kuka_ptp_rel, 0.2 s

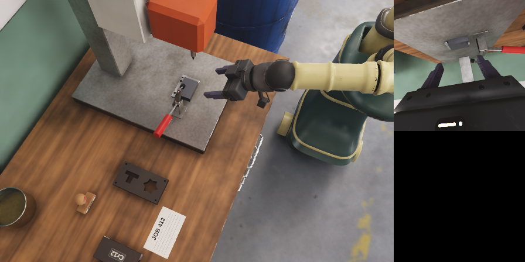R joints 2 45 -70 86 21 32 28, 445 -512 147, 0 -77 -64, 100 0 0, 80. Torso joints 483. Camera 930 -352 961, -36 -16 -92, -40 92 -1

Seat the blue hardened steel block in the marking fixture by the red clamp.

PTP_REL {A1 -5.26, A2 -1.82, A3 -3.69, A4 1.64, A5 -1.93, A6 2.22, A7 1.51}
